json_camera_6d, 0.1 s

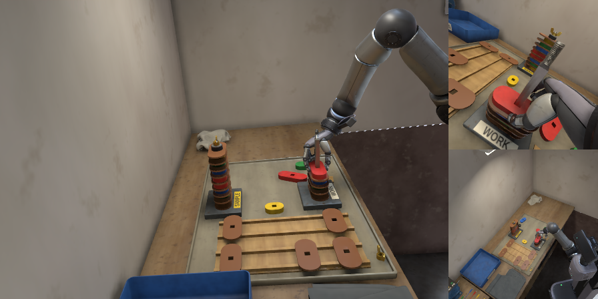R 278 54 1142, 8 100 -3, -99 8 9, 24, tips 12 14 104, 12 64 105, 5 38 53, -8 36 47. Base. Camera 622, -11 -92 -38
{"arm": {"position": [0.278, 0.054, 1.142], "rotation": [-0.094, -0.025, -0.995, -0.993, 0.079, 0.092], "gripper": 0.024, "thumb": [0.012, 0.014, 0.104], "index": [0.012, 0.064, 0.105], "middle": [0.005, 0.038, 0.053], "ring": [-0.008, 0.036, 0.047]}, "base": [0.000, 0.000, 0.000]}

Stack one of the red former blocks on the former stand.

{"arm": {"position": [0.278, 0.053, 1.142], "rotation": [-0.093, -0.024, -0.995, -0.993, 0.079, 0.091], "gripper": 0.010, "thumb": [0.012, 0.015, 0.104], "index": [0.012, 0.063, 0.105], "middle": [0.005, 0.037, 0.053], "ring": [-0.008, 0.035, 0.047]}, "base": [0.000, 0.000, 0.000]}
